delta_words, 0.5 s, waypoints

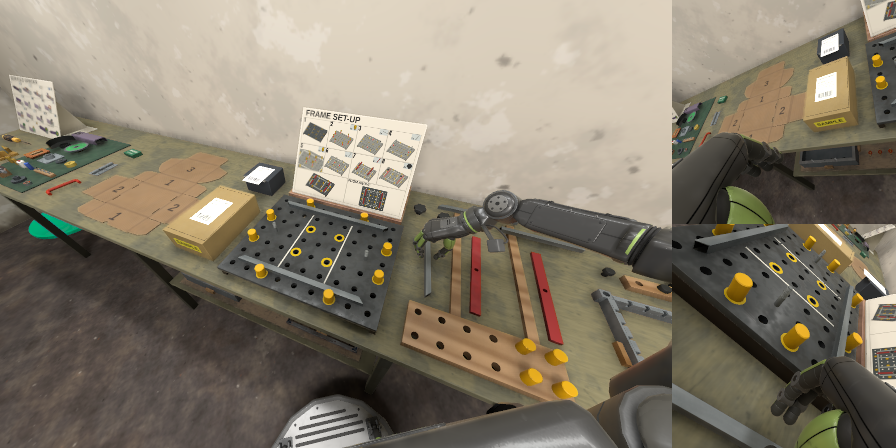R 271 522 399, 0 100 0, -95 0 32, 26, tips 15 26 124, 23 67 126, 6 67 125, -10 40 66, -22 39 60. L -473 211 120, 0 100 0, 18 0 -98, 96, tips 15 12 123, 21 -106 124, 4 -106 125, -13 -107 122, -28 -104 102. Base. Head -10 45. Camera 1390, 0 71 71, 100 0 0

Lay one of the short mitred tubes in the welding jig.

R right 6 near 2 ccw 2 close 1t500500500i500500500m500500500r500500500l501500500 L right 0 B500500500 E500500
